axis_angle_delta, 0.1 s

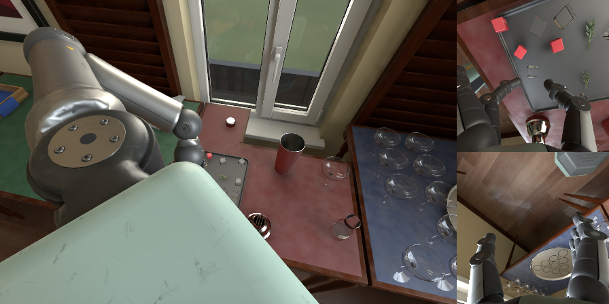R 424 -541 1083, 0 0 -100, 0 100 0, 126, tips 0 -75 145, 23 74 147, 0 74 147, -23 74 147. L 214 370 807, 0 0 -100, 95 32 0, 37, tips 0 28 145, 23 -103 129, 0 -27 146, -23 -103 129. Base. Head 52 53. Camera 98 58 1479, 37 47 -80, 79 -62 0

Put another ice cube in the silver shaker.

right position: 0.0 0.0 0.0; rotation: -0.16 -0.99 -0.02 0.1
left position: 0.0 0.0 -1.3; rotation: -0.41 0.27 -0.87 0.1; gripper: 3.4; thumb: 0.0 -0.3 0.0; index: 0.0 0.0 0.0; middle: 0.0 0.3 0.0; ring: 0.0 0.0 0.0
base: 0.0 0.0 0.0
